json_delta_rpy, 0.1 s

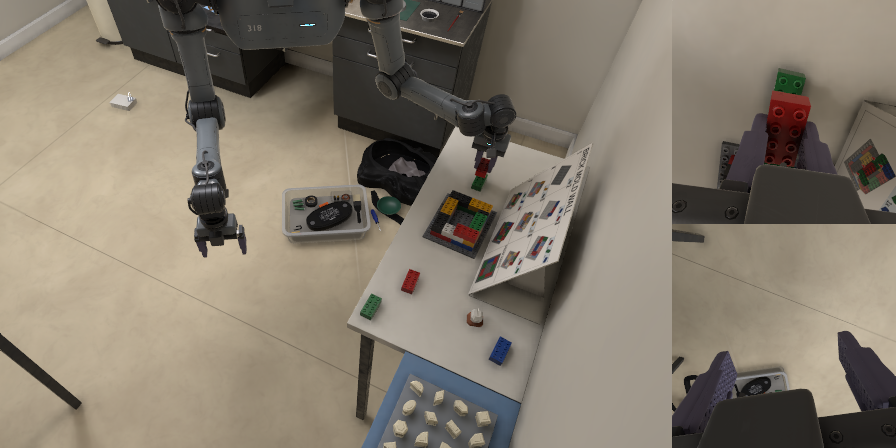R 469 -206 77, 0 0 -100, 0 -100 0, 94. L 235 567 87, -1 0 -100, 52 85 0, 30. Base. Camera 1285 37 1193, -62 5 -79, 9 100 -1

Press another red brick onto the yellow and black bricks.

{"left": {"position": {"x": 25.8, "y": -5.5, "z": 2.7}, "rotation": {"roll": 0.0, "pitch": -0.1, "yaw": -0.6}, "grip": 0.00}}
